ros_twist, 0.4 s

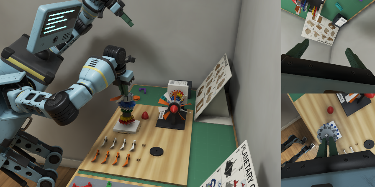R 557 -244 999, 20 28 -94, 81 -58 0, 8. L 603 48 1267, 71 0 -71, 0 100 0, 110. Base. Camera 493 -1432 1503, 11 91 -39, 99 -11 2

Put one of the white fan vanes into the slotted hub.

right_twist: {linear: {x: -0.010, y: 0.007, z: -0.001}, angular: {x: 0.00, y: 0.00, z: -0.65}}
right_gripper: {position: 0.000}
left_twist: {linear: {x: 0.000, y: 0.000, z: 0.000}, angular: {x: 0.00, y: 0.00, z: 0.00}}
left_gripper: {position: 0.110}
cmd_vel: {linear: {x: 0.000, y: 0.000}, angular: {z: 0.000}}
